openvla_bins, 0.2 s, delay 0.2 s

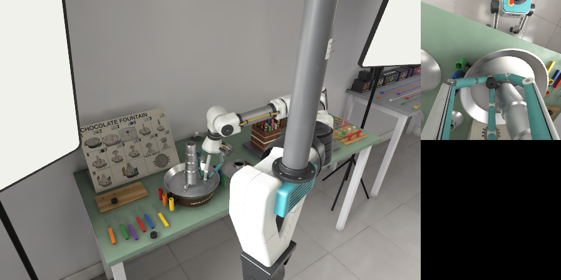R -20 162 1300, -17 86 49, -93 2 -36, 21, tips 0 -16 198, 17 6 199, -13 11 198. Base. Camera 907, 1 -85 -52

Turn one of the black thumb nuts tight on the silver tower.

129 128 128 127 145 137 9 128 128 128 127 129 128 127 126 128 128 128 128
